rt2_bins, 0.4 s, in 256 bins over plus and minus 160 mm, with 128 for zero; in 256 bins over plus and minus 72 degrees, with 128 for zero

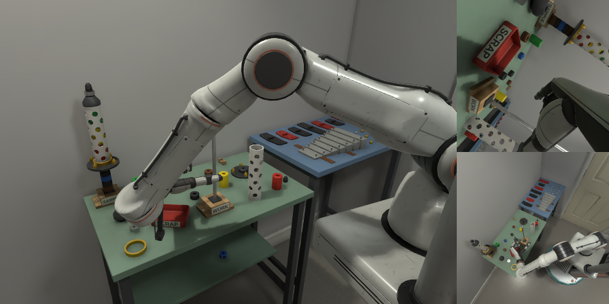R 561 325 890, 30 -95 -10, 95 30 -5, 98, tips 21 -16 175, 22 145 177, 8 62 107, -15 57 96, -31 55 87. Base. Camera -230 553 1330, 84 -34 -42, -38 -93 0

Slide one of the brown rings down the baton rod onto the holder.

0 154 131 132 141 140 129 113 128 142 129 128 115 129 128 128 128 128 128 128 128 129 127 128 128 128
